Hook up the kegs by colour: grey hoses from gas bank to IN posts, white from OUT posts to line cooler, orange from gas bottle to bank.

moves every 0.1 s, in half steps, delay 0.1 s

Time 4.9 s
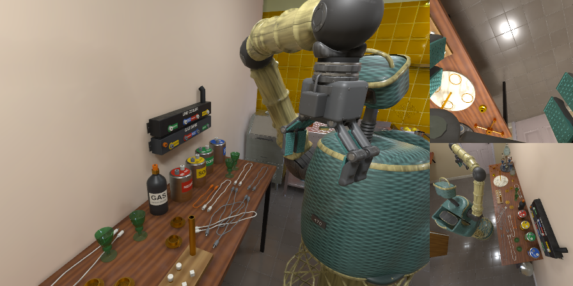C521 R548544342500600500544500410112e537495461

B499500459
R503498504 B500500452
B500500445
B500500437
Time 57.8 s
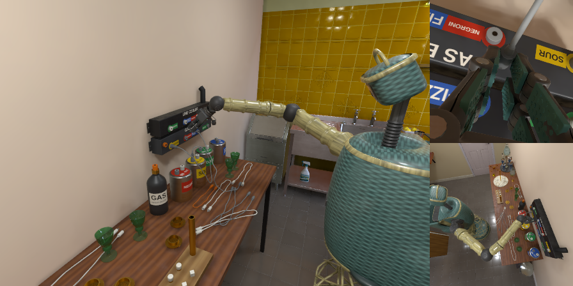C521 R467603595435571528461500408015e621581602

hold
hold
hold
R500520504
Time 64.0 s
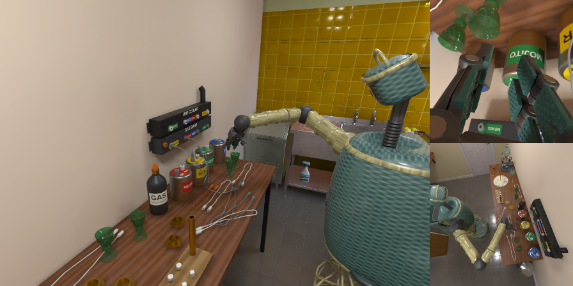C521 R530632587482580557405500470029e646586611

R543606466508552497500e436448476
R525616465511550497500e406444465
R511616470512546499500e392462460
R506612476512538499500
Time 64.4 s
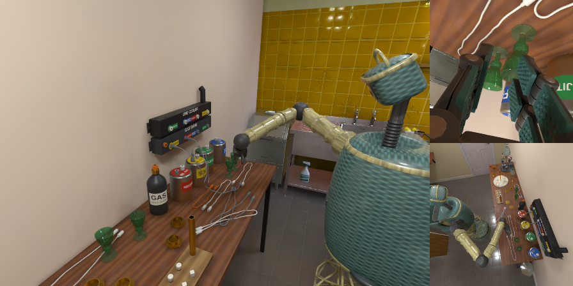C521 R540655580506576565400502507029e634578606

R504602484507528499500
R503580490504516500500
R503556495502506501500e479536498
R499526497e495524502
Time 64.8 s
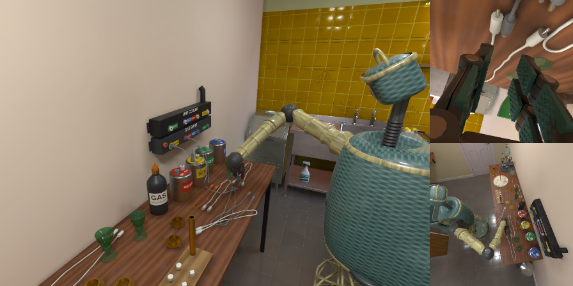C521 R542677577521572567404501529029e617582601

R501508498e498504499
Re502500501
R499498497500500500500
hold
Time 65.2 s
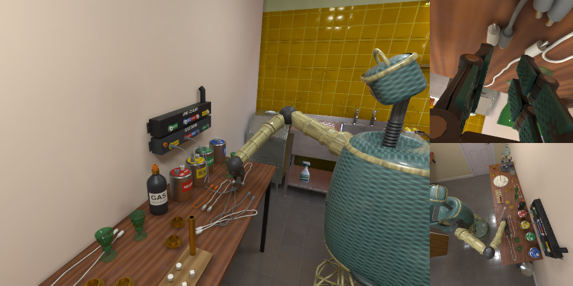C521 R541681576521572567404500529029e616585601

R501502503
R503508520497500501500
R506514541
R507520556496500503500
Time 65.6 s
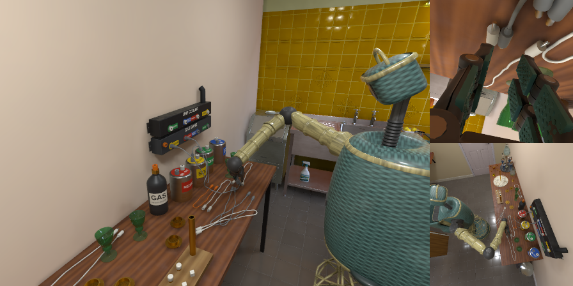C521 R542682578521572566405500530029e617585601

R510524559495498502500
R508528549e531516514
R505530534e518520509
R502532514e503516504
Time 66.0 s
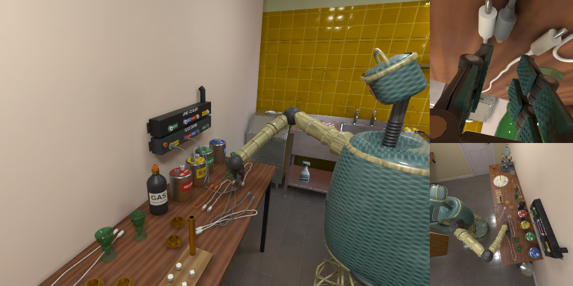C521 R543687590520574564404500529029e624587605

R501528503499500502500e497512501
R513518493e505508503
R524516488e512512506
R518516482
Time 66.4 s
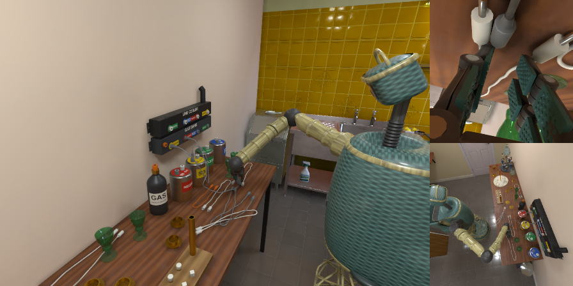C521 R544690592519574564404500529029e625589605

R503514477
R491514469
R484514465
R485514468
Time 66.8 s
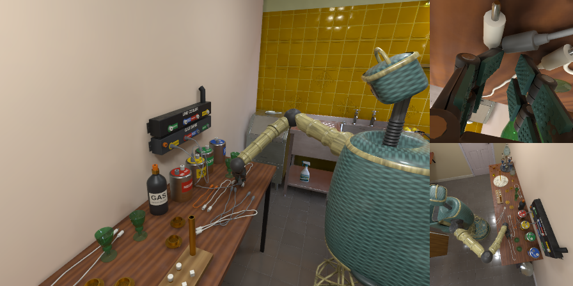C521 R546691589520574564404500529027e625589605

R489512469
R496510478
R499510488498500499490
R500508496498500499470
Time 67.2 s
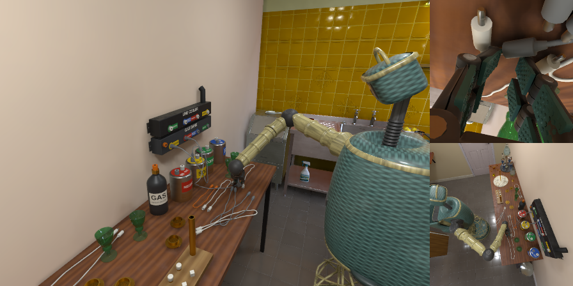C521 R544691584519574564404500529028e620589603

hold
hold
hold
R500510496
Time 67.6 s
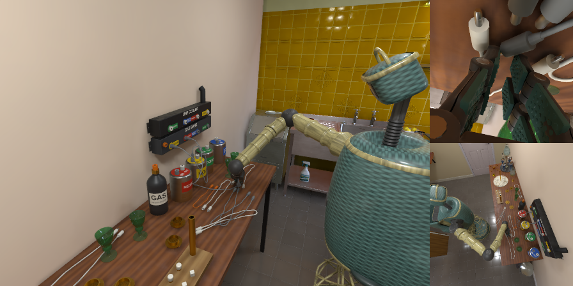C521 R543691583519574564404500529014e620589603

hold
hold
R502510496498500499516
hold
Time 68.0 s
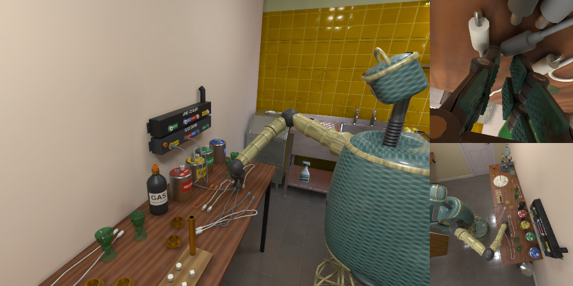C521 R543691583519574564404500529014e620589603

hold
hold
R499492497
R499480497e508496502
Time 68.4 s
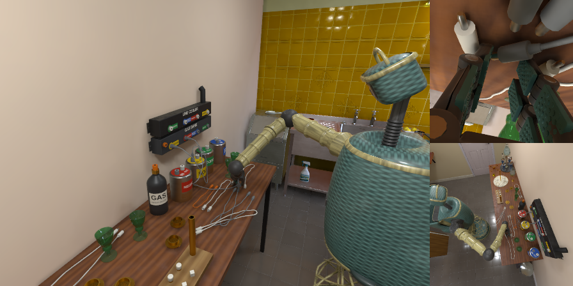C521 R544692583520575564404500529030e620590603

R500472500
R502472501
R500478500
hold
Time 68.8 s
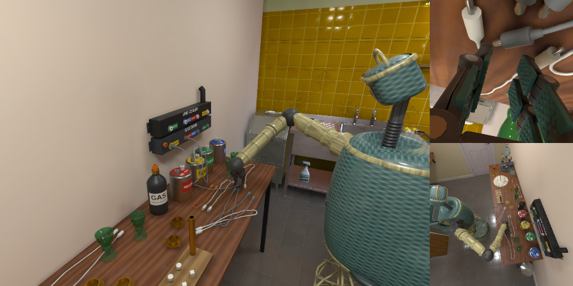C521 R544687583520575563404500529030e622588604

R498498499
hold
hold
R497500496501510498500
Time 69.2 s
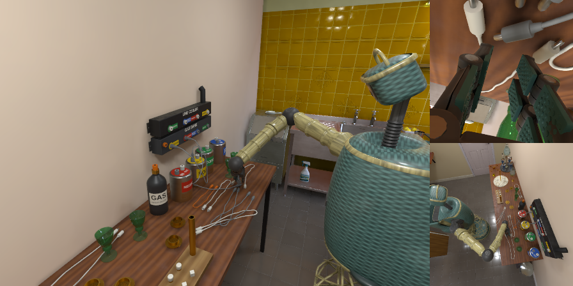C521 R543686583520575564404500529030e622587604

R495498493503522499500
R490498488503532499500e464510486
R489498486503540499500e455498479
R489496486504544497500e442474468
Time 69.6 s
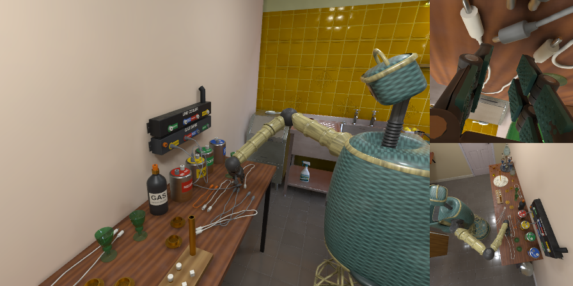C521 R542686582529574561410500543030e617588602

R488494485504542497500e439458462
R489494486503534499500e449460464
R494496490500524500500e466470474
R497498496500514500500e484486487
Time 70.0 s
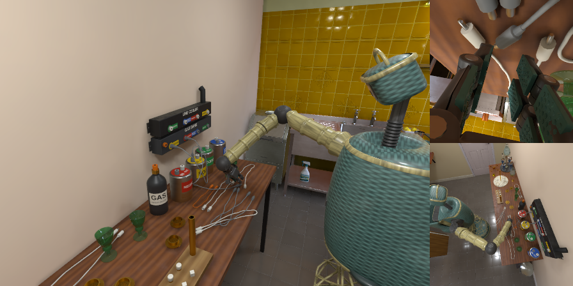C521 R540686579547572551427500568030e606581594

hold
hold
hold
R498514499500506500504e484490487
